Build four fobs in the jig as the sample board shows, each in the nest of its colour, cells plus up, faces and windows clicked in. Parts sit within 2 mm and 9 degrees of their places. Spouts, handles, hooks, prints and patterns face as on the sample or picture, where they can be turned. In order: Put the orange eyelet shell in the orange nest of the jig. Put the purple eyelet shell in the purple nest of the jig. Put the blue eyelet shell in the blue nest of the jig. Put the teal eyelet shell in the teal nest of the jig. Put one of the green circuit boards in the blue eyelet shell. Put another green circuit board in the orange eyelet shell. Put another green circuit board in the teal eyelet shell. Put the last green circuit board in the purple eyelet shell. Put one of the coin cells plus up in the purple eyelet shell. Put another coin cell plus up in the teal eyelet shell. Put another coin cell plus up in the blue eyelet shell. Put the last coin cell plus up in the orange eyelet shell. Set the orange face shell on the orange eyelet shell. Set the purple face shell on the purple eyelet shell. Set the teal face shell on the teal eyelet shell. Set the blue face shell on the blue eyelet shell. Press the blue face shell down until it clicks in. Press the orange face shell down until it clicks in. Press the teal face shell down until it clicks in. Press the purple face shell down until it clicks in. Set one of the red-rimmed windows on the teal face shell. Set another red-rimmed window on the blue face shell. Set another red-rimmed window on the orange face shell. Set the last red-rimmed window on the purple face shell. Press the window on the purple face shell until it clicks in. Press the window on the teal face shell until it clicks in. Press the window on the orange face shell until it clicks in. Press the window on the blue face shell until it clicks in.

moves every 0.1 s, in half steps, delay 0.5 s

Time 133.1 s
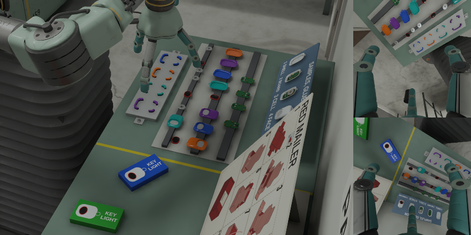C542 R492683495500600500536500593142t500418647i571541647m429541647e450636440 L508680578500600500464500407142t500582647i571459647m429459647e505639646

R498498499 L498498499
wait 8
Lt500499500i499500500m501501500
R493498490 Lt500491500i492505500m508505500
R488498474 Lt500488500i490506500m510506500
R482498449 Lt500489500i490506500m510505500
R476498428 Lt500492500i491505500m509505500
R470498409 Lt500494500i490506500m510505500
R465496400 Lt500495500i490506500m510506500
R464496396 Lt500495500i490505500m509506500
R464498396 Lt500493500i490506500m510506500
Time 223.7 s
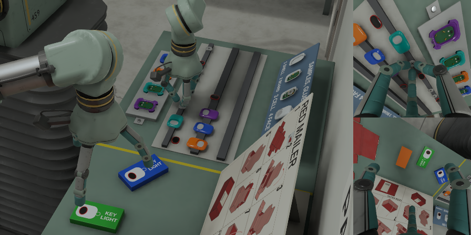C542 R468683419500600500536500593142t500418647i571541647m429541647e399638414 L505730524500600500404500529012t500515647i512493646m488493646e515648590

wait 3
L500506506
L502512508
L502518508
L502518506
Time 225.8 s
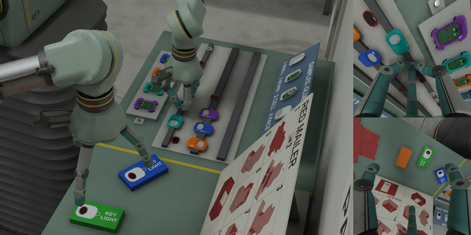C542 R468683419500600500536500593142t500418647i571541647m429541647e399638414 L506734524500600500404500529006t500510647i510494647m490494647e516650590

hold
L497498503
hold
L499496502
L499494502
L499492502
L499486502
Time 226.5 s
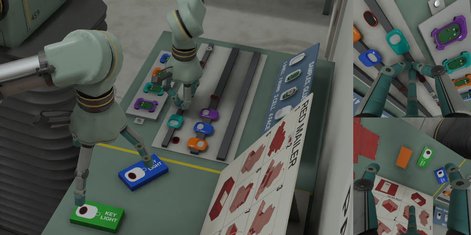C542 R468683419500600500536500593142t500418647i571541647m429541647e399638414 L506734524500600500404500529004t500511647i509495647m491495647e516650590

L499482502
L499480502
L499480502
hold
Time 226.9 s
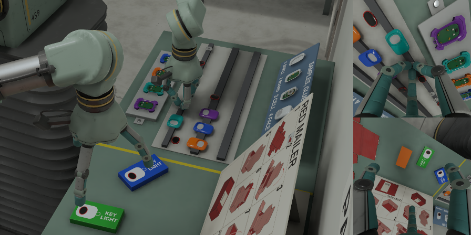C542 R468683419500600500536500593142t500418647i571541647m429541647e399638414 L506734524500600500404500529004t500510647i509495647m491495647e516650590

hold
hold
hold
L482488501500510500500
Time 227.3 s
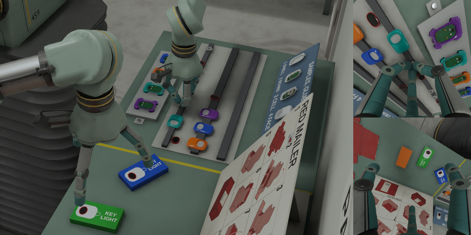C542 R468683419500600500536500593142t500418647i571541647m429541647e399638414 L506731524500600500404500529004t500510647i509495647m491495647e516648590

L459482502500524500500
L421482501500546500500
L394492501500562500500
L396506501500562500500
L419516502500548500500
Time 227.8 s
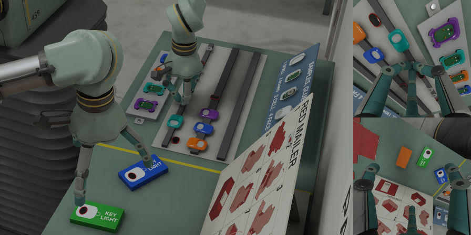C542 R468683419500600500536500593142t500418647i571541647m429541647e399638414 L505730524500600500405500530004t500510647i509495647m491495647e516647590

L454520501501526502500
L480518502
L495514504
L499510502500500500500
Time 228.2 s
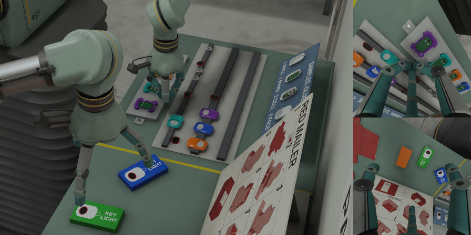C542 R468683419500600500536500593142t500418647i571541647m429541647e399638414 L490728524500600500419500558004t500510647i509495647m491495647e514645585

hold
hold
hold
hold
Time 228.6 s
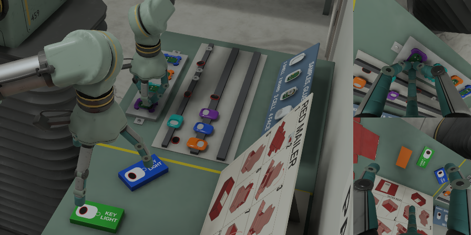C542 R468683419500600500536500593142t500418647i571541647m429541647e399638414 L484732524500600500426500567004t500510647i509495647m491495647e514647582

Lt500496498i495503497m505503497
Lt500499499i499501498m502501498
Lt500503499i503498499m498499499
Lt500504500i504497500m497498500
Lt500505501i504497501m496498501
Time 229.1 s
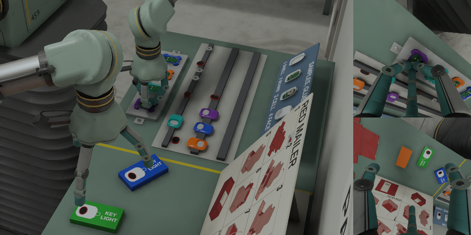C542 R468683419500600500536500593142t500418647i571541647m429541647e399638414 L484733524500600500426500567004t500510647i509495647m491495647e514647582

Lt500502501
Lt500501500i501500500
hold
L499496502
L499494502
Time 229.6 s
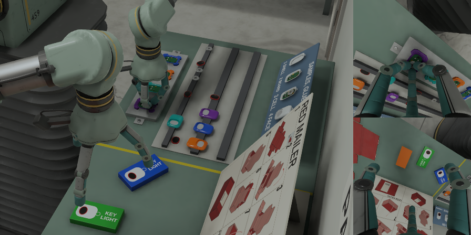C542 R468683419500600500536500593142t500418647i571541647m429541647e399638414 L484733524500600500426500567010t500513646i511493646m489494646e514647582

L499488502
L499480502
L499480502
L499484502
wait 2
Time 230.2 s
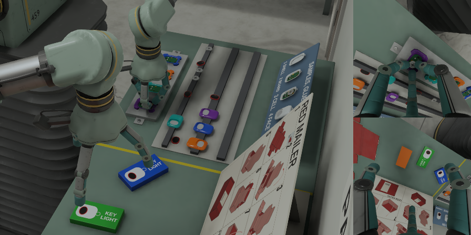C542 R468683419500600500536500593142t500418647i571541647m429541647e399638414 L484732524500600500426500567013t500515646i513493646m487493647e514647582

hold
L501506502t500496500i497502500m504502500
L501512502t500495500i496502500m505503500
L499514502
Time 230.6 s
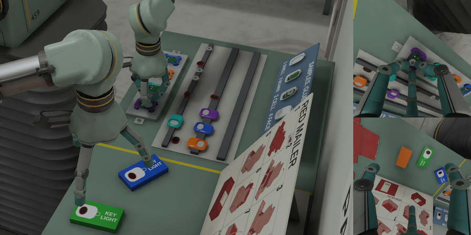C542 R468683419500600500536500593142t500418647i571541647m429541647e399638414 L484730524500600500426500567013t500515646i513493646m487493647e514645582

L499512502t500495500i496502500m505503499
L499514502t500495500i496502500m505503499
L499518502t500495500i496502500m505502500
L499522502t500496500i496503500
L497528505t500488493i485509490m515509490
